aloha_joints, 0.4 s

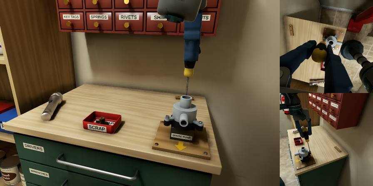R joints 52 32 91 0 48 -113, 422 -490 232, 10 -12 -99, -87 47 -14, 31. Torso joints 327. Camera 15 -307 284, 93 -13 -34, -13 -99 3
[0.899, 0.564, 1.583, 0.008, 0.839, -1.978, 0.34, 0.327]

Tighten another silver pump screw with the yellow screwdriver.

[0.879, 0.584, 1.550, -0.009, 0.891, -1.385, 0.00, 0.327]
